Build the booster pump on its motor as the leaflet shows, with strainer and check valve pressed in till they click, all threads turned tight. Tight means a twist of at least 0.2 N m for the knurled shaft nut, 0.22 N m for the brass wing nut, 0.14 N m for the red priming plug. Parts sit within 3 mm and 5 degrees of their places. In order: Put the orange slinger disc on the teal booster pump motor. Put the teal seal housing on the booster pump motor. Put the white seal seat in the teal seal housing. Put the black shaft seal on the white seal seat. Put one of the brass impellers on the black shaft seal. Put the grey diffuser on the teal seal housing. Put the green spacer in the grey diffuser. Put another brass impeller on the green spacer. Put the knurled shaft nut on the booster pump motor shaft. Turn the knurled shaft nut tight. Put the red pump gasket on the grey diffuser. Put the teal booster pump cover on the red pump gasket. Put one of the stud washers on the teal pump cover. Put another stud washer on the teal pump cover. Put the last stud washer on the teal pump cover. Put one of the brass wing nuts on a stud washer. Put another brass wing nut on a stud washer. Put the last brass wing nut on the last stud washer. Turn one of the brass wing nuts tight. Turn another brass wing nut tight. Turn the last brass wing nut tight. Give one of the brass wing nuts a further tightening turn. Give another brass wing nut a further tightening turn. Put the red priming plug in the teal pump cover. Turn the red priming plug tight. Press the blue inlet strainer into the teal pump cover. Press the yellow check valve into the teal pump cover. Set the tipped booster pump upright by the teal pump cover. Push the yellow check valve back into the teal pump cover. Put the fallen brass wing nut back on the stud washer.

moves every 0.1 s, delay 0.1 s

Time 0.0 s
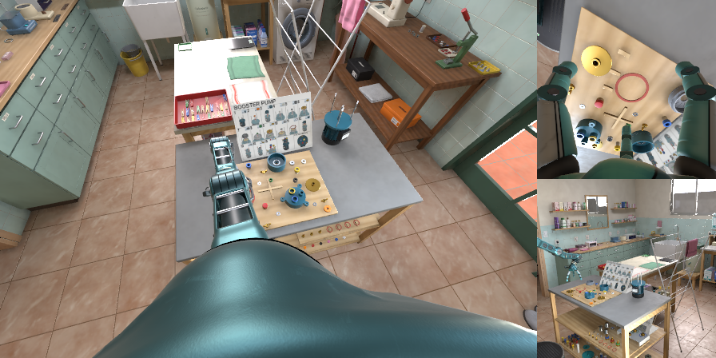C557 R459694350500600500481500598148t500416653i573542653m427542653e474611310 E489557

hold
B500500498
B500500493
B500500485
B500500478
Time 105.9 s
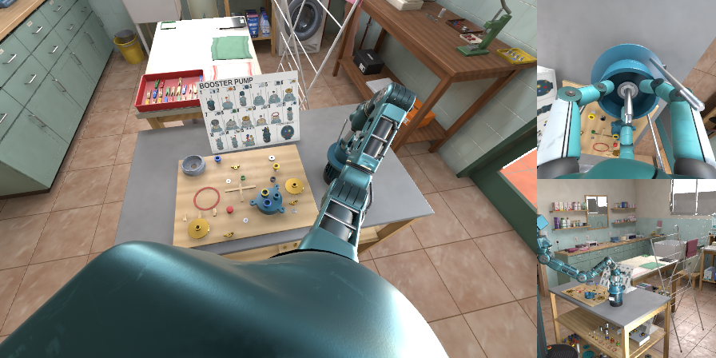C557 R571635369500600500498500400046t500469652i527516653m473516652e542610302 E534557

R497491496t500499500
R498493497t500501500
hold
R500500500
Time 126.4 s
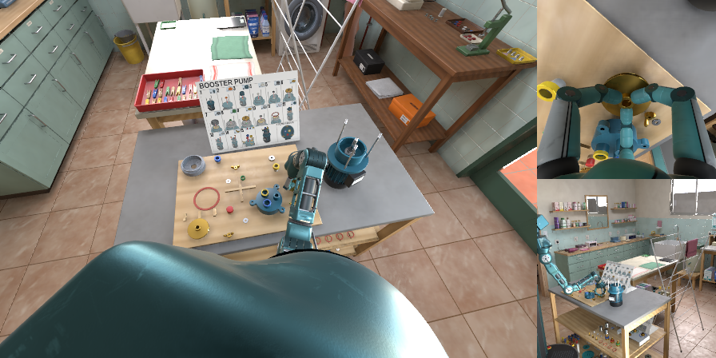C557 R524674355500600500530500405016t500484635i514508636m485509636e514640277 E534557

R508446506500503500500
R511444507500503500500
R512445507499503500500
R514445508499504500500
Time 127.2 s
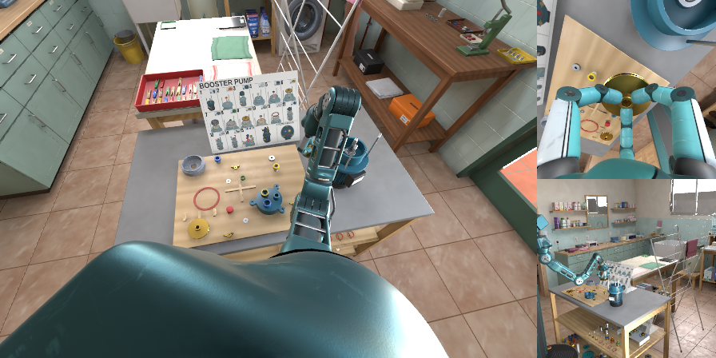C557 R534628361500600500521500402016t500484635i514508636m485509636e524622300 E534557

R529454510500506500500
R540470508500508500500
R550487506500509500500
R554499505500509500500
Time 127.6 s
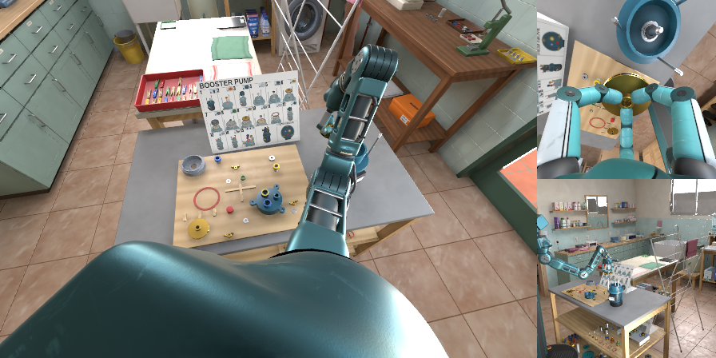C557 R549613365500600500511500401016t500484635i514508636m485509636e533607308 E534557

R551503506500509500500
R541505505500507499500
R529504504501505499500i486493490m513494491
R514503503i486493490m513494491
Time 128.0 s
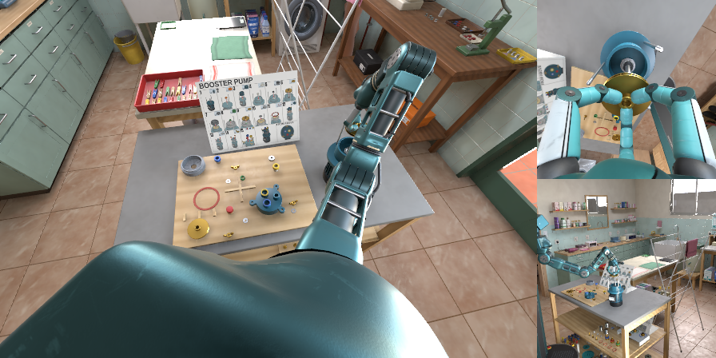C557 R568614367500600499500499400016t500484635i514508636m485509636e543600307 E534557

Ri486493490m514494491
Ri486494490m514494491
Ri486494490m514494491
Ri486494491m514494491
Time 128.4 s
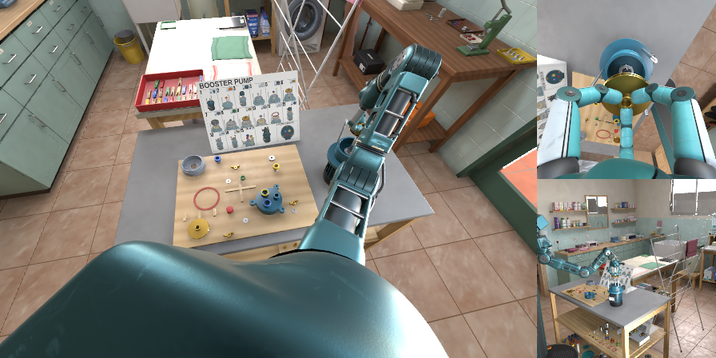C557 R571615368500600500498500400016t500484635i514508636m485509636e545600307 E534557

Ri486494491m514494491
R500505500i486494490m514494491
R500515500i486494490m514494491
R500523499i486494490m514494491
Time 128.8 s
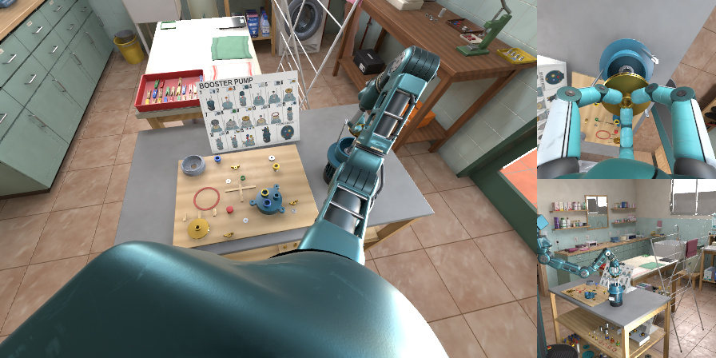C557 R571617368500600500498500400016t500484636i514508636m485509636e544600307 E534557

R500525499i486494490m514494491
R500521500i486494490m514494491
R500514500i486494490m514494491
R500507500i486494490m514494491
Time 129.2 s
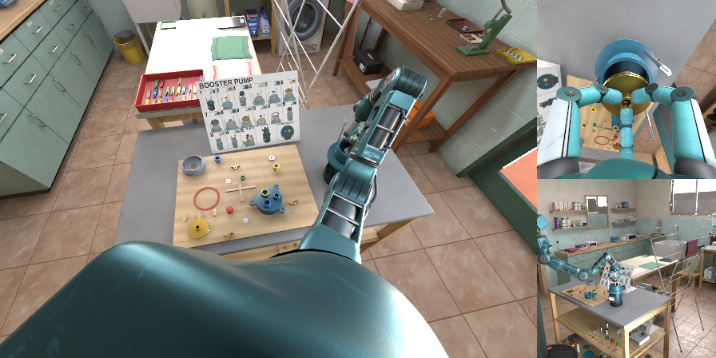C557 R571626368500600500498500400016t500484636i514508636m485509636e543606304 E534557

Ri486494490m514494491
Ri486494490m514494491
R500500500i486494490m514494491
Ri486494490m514494491
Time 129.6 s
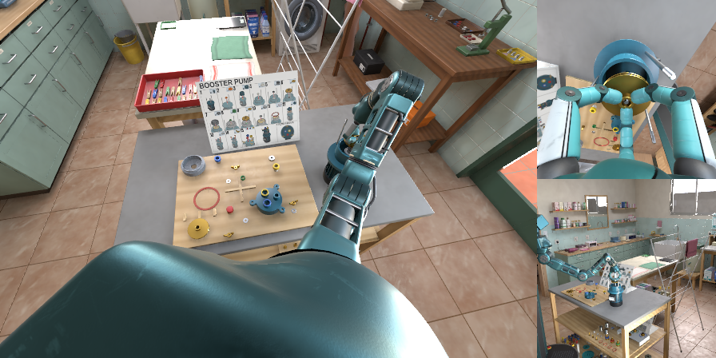C557 R571627368500600500498500400016t500484636i514508636m485509636e543607303 E534557

R500503500i486494490m514494491
R500510500i486494490m514494491
R500517500i486494490m514494491
R500521500i486494490m514494491
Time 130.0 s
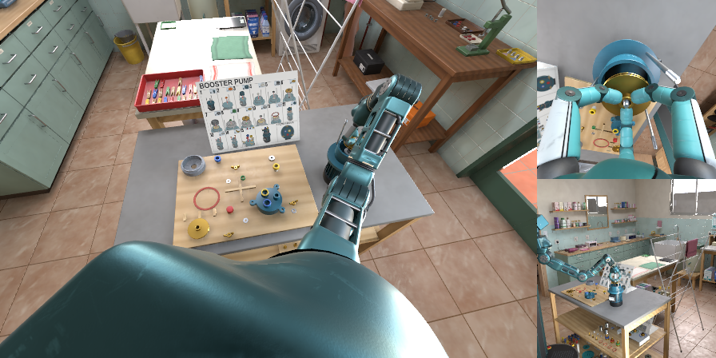C557 R571629368500600500498500400016t500484636i514508636m485509636e542608303 E534557

R500518500i486494490m514494491
R500513500i486494490m514494491
R500507500i486494490m514494491
Ri486494490m514494491
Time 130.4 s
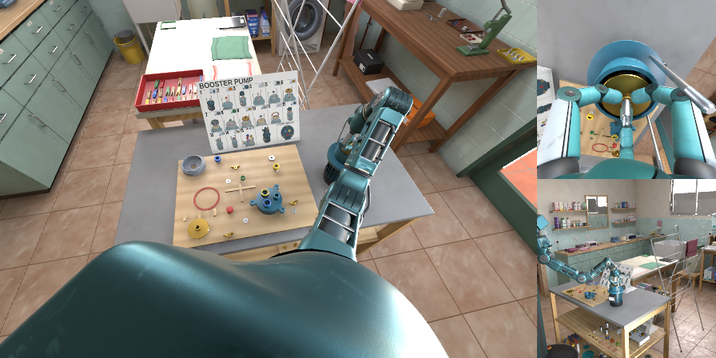C557 R571638368500600500498500400016t500484636i514508636m485509636e541612301 E534557

Ri486494490m514494491
Ri486494490m514494490
Ri486494490m514494490
Rt500504498i492497496m508497496
Rt500500501i499500500m501500500
Rt500499500i501500500m499500500
Rt500498500i502501500m498501500
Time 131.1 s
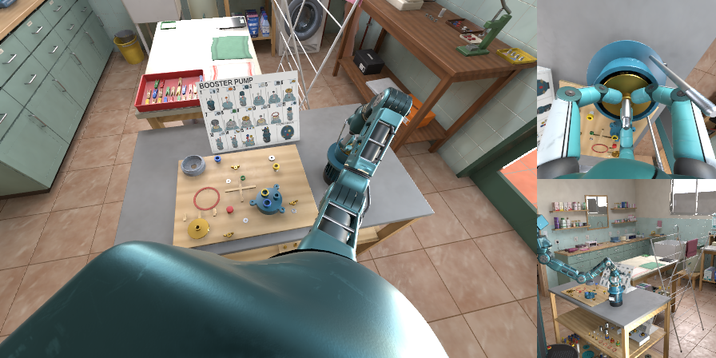C557 R571638368500600500498500400017t500484636i514508636m485509636e541612301 E534557

R500501500t500498499i502501499
Rt500497499i502501499m498501499
Ri503502500m497502500
Ri502501500
hold
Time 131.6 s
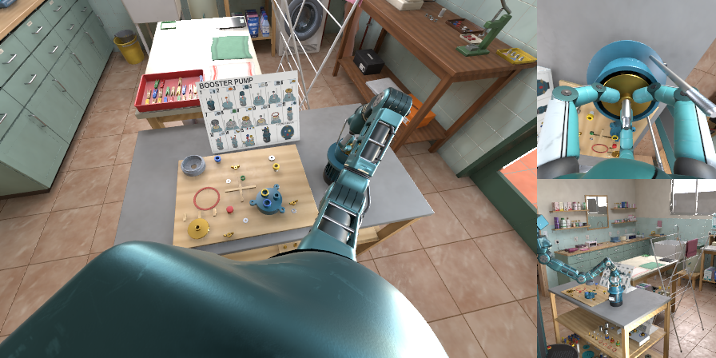C557 R571638368500600500498500400023t500480635i517510636m483510636e541612301 E534557

hold
R500495500
R500486500
R500473500m501500500
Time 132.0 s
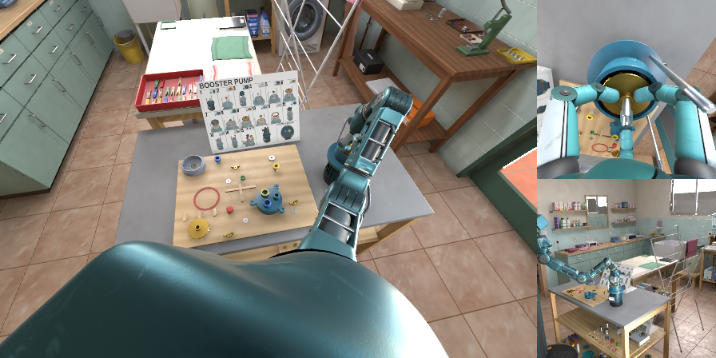C557 R571637368500600500498500400026t500479635i518510636m481511636e541612301 E534557

R500463500t500499501i501500501
R500457500
R500456500
R500462500
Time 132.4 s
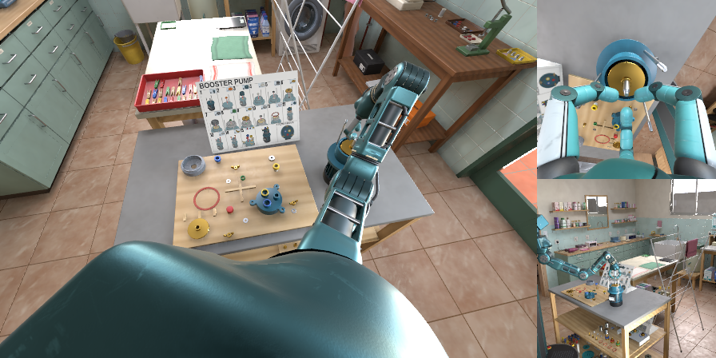C557 R571623368500600500498500400026t500479636i518511636m481511636e543605305 E534557

R500472500m500500501
R500483500
hold
hold
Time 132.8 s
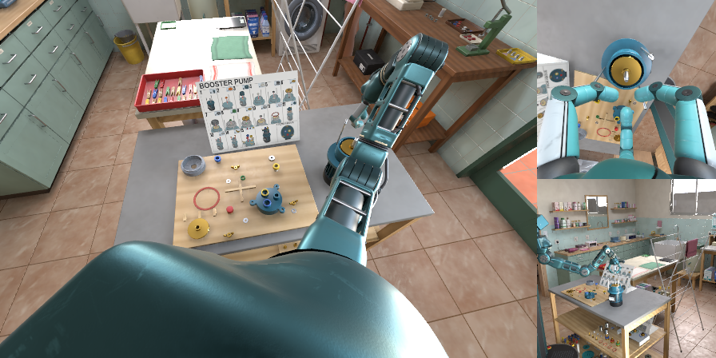C557 R571610368500600500498500400026t500479636i519511637m481511637e545597308 E534557

hold
R500500500t500497502i502501502m498501502
Rt500484511i514508511m487508511
Rt500463518i533519518m467519518
Rt500448514i547527514m453527514
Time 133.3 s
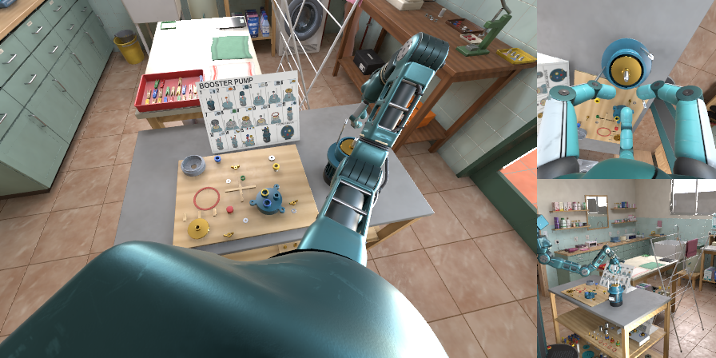C557 R571610368500600500498500400042t500470643i525515643m475514643e545597308 E534557

Rt500458506i542524505m458524505
Rt500471498m474515498
Rt500487498
hold
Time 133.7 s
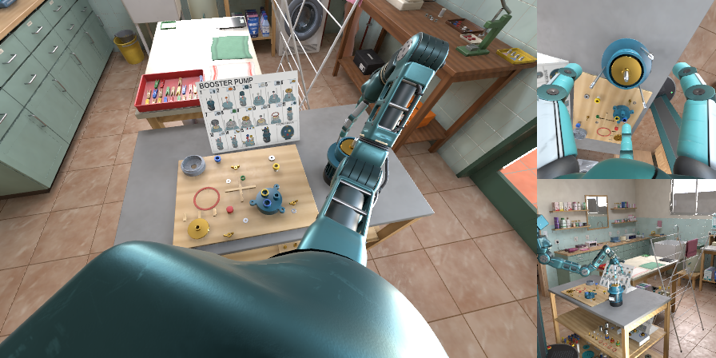C557 R571610368500600500498500400147t500419653i571541653m429541653e545597308 E534557

hold
hold
R487500500500498500500t500511500i496497500m505497500
R473500501500496500500t500513500i491495500m509495500
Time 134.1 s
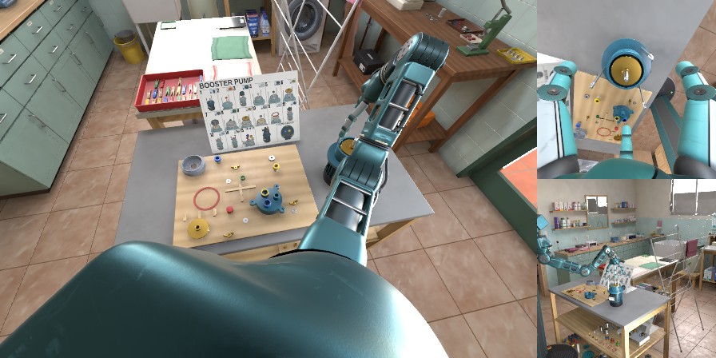C557 R570610368500600500498500400148t500416653i573542653m427542653e545597308 E534557

R458501502500494500500i490494500m509495500
R449500502500493500500t500507499i491495499m509495499
R445501502499492500500t500505499i492495499m508495499
R444501503499491500500t500505500i497498500m503498500
